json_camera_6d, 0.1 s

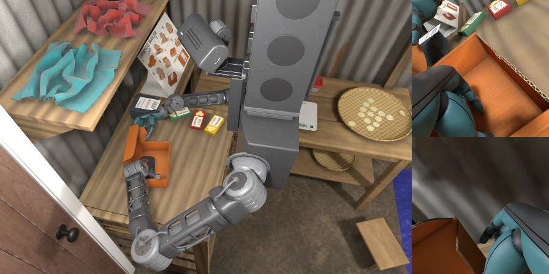R -298 -12 1357, -28 92 -26, -95 -24 18, 38, tips 15 10 124, 15 83 125, 6 44 73, -10 40 65. L -246 165 1368, 1 60 80, -7 80 -60, 20, tips 15 -23 124, 15 -72 125, 7 -43 74, -10 -40 66. Base. Camera 1216, -2 -60 -80
{"right": {"position": [-0.298, -0.012, 1.357], "rotation": [-0.109, -0.295, -0.949, -0.953, -0.239, 0.184], "gripper": 0.038, "thumb": [0.015, 0.010, 0.124], "index": [0.015, 0.083, 0.125], "middle": [0.006, 0.044, 0.073], "ring": [-0.010, 0.040, 0.065]}, "left": {"position": [-0.246, 0.165, 1.368], "rotation": [0.997, 0.049, -0.052, -0.071, 0.801, -0.595], "gripper": 0.020, "thumb": [0.015, -0.023, 0.124], "index": [0.015, -0.072, 0.125], "middle": [0.007, -0.043, 0.074], "ring": [-0.010, -0.040, 0.066]}, "base": [0.000, 0.000, 0.000]}

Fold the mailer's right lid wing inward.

{"right": {"position": [-0.301, -0.025, 1.367], "rotation": [-0.078, -0.290, -0.954, -0.977, -0.167, 0.131], "gripper": 0.038, "thumb": [0.015, 0.010, 0.124], "index": [0.015, 0.083, 0.125], "middle": [0.006, 0.044, 0.073], "ring": [-0.010, 0.040, 0.065]}, "left": {"position": [-0.241, 0.173, 1.377], "rotation": [0.997, 0.047, -0.059, -0.073, 0.801, -0.594], "gripper": 0.019, "thumb": [0.016, -0.025, 0.124], "index": [0.015, -0.074, 0.126], "middle": [0.007, -0.043, 0.074], "ring": [-0.010, -0.040, 0.067]}, "base": [0.000, 0.000, 0.000]}
